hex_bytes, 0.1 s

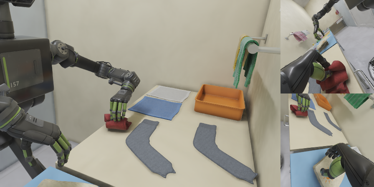R -222 349 431, 1 100 0, 93 -1 37, 48, tips 15 15 124, 21 78 126, 4 78 125, -13 79 121, -27 81 109. L -96 414 809, -13 92 -38, 31 40 86, 5, tips 14 -30 125, 22 -49 125, 4 -51 126, -13 -49 122, -28 -49 109. Base. Camera 1293, 2 34 94, 100 -5 0

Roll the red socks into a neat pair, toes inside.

8008008008008008007F380080080080080080080080080080080080080080080080081F7B189E81481EFFF800800800800800800800800800800800800800800800800800800
